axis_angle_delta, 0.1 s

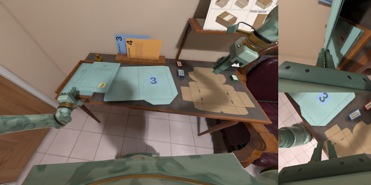R 465 -376 290, 14 23 -96, 86 -51 0, 19. L 540 401 90, 99 7 -10, -10 0 -100, 4. Base. Head -3 54. Camera 151 -4 573, 58 -3 -81, -5 -100 0

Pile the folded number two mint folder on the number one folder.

right position: 0.0 0.0 0.0
left position: 1.1 4.1 -0.1; rotation: 0.00 0.05 -1.00 0.5; gripper: 0.0
head: -0.2 -0.1
